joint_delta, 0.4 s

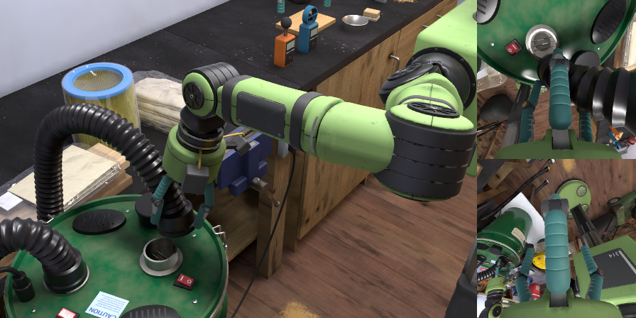R joints 130 1 -95 72 -51 98 -108, 409 61 1357, 0 0 -100, 0 -100 0, 102. L joints 52 124 -54 120 -81 71 -69, 289 532 1193, 21 16 -96, 93 28 25, 64. Torso joints 878. Camera -177 934 1769, 51 -60 -61, -76 -65 1

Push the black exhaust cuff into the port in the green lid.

R500503500503500499500500 L529514445441511455419490
